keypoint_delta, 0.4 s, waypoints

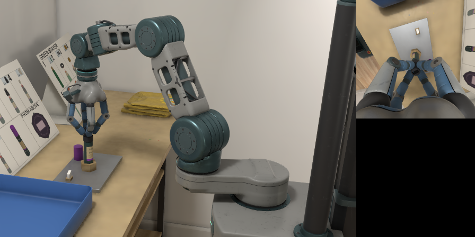R -243 615 1492, 0 100 0, -34 0 94, 15, tips 0 -16 156, 17 0 156, 0 17 157, -18 0 156. Base. Camera 761, 2 36 93, 100 -5 0

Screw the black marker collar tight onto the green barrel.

R501500500477500514521500484t500525484i463500472m500463472r536500473 B500500500
